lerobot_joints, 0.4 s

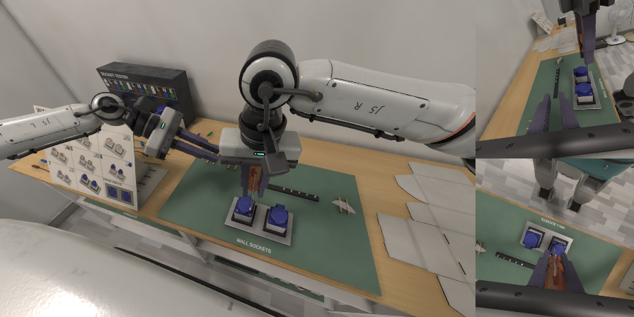R joints 94 4 -81 100 -84 98 -97, 346 52 216, 1 0 -100, -23 97 0, 25. L joints 47 81 -53 117 -54 48 -69, 430 187 215, 26 -79 -55, -96 -18 -19, 20. Torso joints 377. Base. Camera 145 24 546, 64 21 -74, 31 -95 0
{"right_j1.pos": 94.4, "right_j2.pos": 4.4, "right_j3.pos": -81.0, "right_j4.pos": 100.4, "right_j5.pos": -84.4, "right_j6.pos": 98.3, "right_j7.pos": -96.8, "right_grip.pos": 19, "left_j1.pos": 47.4, "left_j2.pos": 81.1, "left_j3.pos": -52.5, "left_j4.pos": 117.4, "left_j5.pos": -53.9, "left_j6.pos": 47.5, "left_j7.pos": -68.7, "left_grip.pos": 16, "t1.pos": 377.4, "forward.pos": 0.0, "left.pos": 0.0, "turn_left.pos": 0.0}

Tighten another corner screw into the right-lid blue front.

{"right_j1.pos": 96.2, "right_j2.pos": 5.4, "right_j3.pos": -83.7, "right_j4.pos": 101.5, "right_j5.pos": -83.1, "right_j6.pos": 95.1, "right_j7.pos": -40.4, "right_grip.pos": 0, "left_j1.pos": 47.6, "left_j2.pos": 81.0, "left_j3.pos": -52.4, "left_j4.pos": 117.3, "left_j5.pos": -53.9, "left_j6.pos": 47.8, "left_j7.pos": -68.5, "left_grip.pos": 16, "t1.pos": 376.1, "forward.pos": 0.0, "left.pos": 0.0, "turn_left.pos": 0.0}
